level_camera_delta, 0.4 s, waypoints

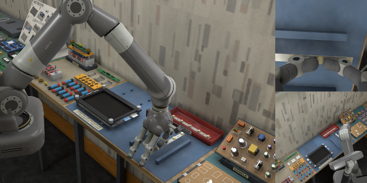R 105 866 1053, 0 100 0, -73 0 -68, 6, tips 0 -17 158, 30 109 169, 0 13 160, -30 114 166. Base. Camera 899, 2 50 86, 100 -3 0

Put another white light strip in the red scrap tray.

R500496501500500500494t500503498i500496502m500496498r500499501 B500500500
